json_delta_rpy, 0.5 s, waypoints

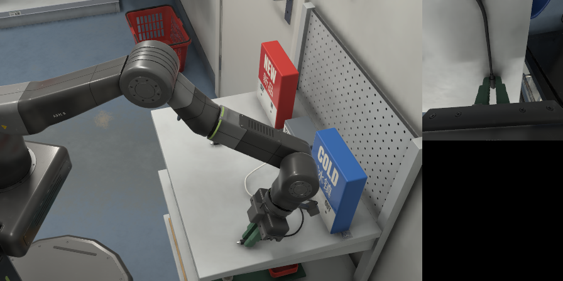R 15 -633 816, -15 39 -91, -93 -38 -1, 10. Base. Camera -617 -669 1790, 68 14 -72, 20 -98 0

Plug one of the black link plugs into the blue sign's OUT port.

{"arm": {"position": {"x": 8.8, "y": -10.6, "z": 32.4}, "rotation": {"roll": -0.4, "pitch": -0.3, "yaw": 24.6}, "grip": 0.00}}
